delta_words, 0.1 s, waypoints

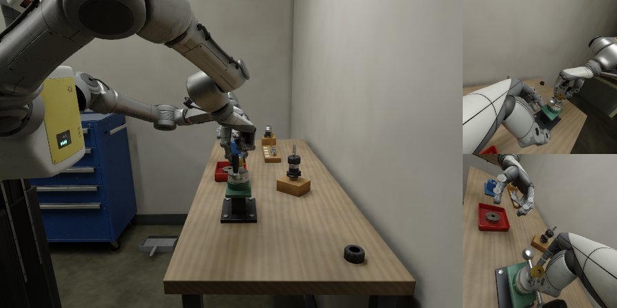R 10 251 816, 0 100 0, 76 0 65, 13, tips 15 30 134, 16 70 135, 7 47 76, -11 44 68. L -18 223 998, -40 58 -71, -87 0 49, 47, tips 13 -19 134, 26 -82 135, 6 -83 135, -11 -43 71. Camera 413, -1 28 96, 100 3 0

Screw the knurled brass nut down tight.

R left 1 down 1 cw 13 tipleft 1 close 13t501508498i501492498m500500497r500500499 L right 0 tipaway 0 close 1t500499500i499500500m500500500r500500499
